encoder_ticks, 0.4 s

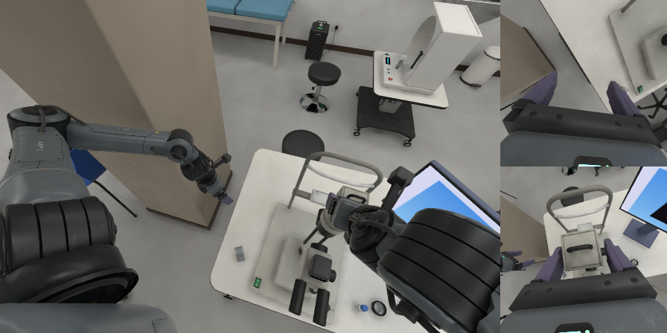R joints 115 13 -103 114 -59 -15 -22, 478 81 1278, 51 34 -79, 56 -83 0, 74. L joints -41 75 9 122 -49 -27 -81, 319 411 983, 28 -8 -96, -6 -100 6, 94. Torso joints 599. Base. Camera 199 57 1718, 30 44 -84, 82 -57 0
3361,2192,878,3343,1374,1874,1796,74,1587,2899,2156,3436,1487,1746,1123,94,599,0,0,2048

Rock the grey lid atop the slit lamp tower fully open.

3356,2190,875,3339,1378,1869,1792,58,1587,2899,2156,3436,1488,1747,1123,94,599,0,0,2048
